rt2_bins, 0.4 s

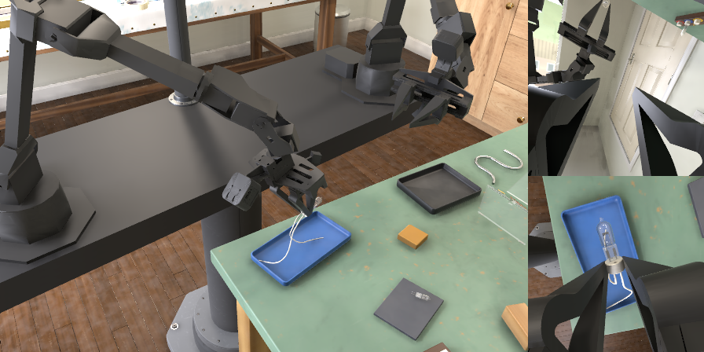R 388 -91 98, 18 28 -94, 98 3 20, 16. L 406 124 219, 18 -97 -13, 98 19 -5, 34. Camera 856 -525 650, -64 48 -60, 60 80 0

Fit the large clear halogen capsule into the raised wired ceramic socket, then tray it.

0 128 132 103 83 123 131 232 128 128 128 128 128 128 124
